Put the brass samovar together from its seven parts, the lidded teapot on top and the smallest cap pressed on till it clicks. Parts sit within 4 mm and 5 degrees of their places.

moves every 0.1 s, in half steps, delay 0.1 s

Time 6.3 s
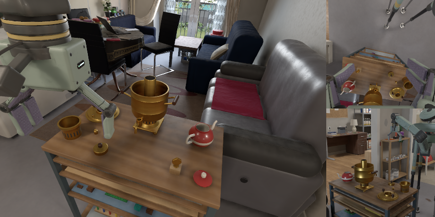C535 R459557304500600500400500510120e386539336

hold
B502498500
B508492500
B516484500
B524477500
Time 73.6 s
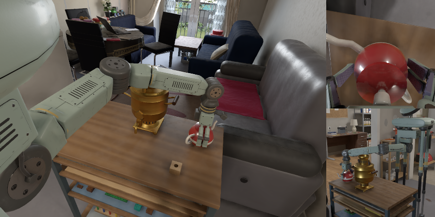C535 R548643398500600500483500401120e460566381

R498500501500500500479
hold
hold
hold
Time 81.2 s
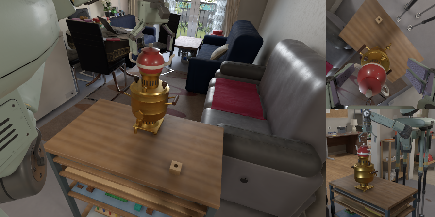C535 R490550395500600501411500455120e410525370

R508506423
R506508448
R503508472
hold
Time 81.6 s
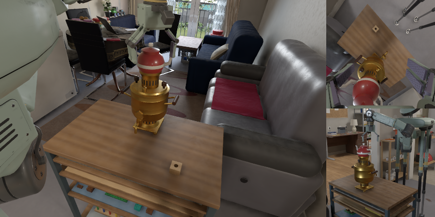C535 R491551381500600500411500455120e408524369

hold
hold
hold
hold
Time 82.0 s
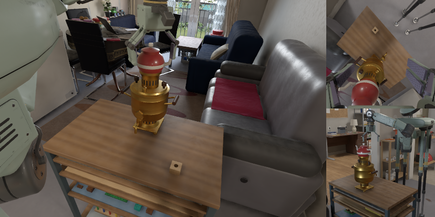C535 R491551380500600500411500455120e408524369

hold
hold
hold
hold
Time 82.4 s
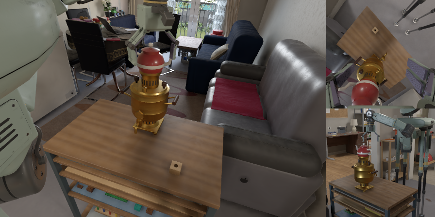C535 R491551380500600500411500455120e408524369

hold
hold
hold
hold
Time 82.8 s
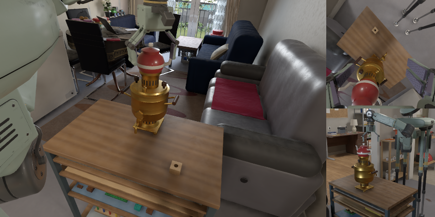C535 R491551380500600500411500455120e408524369

done
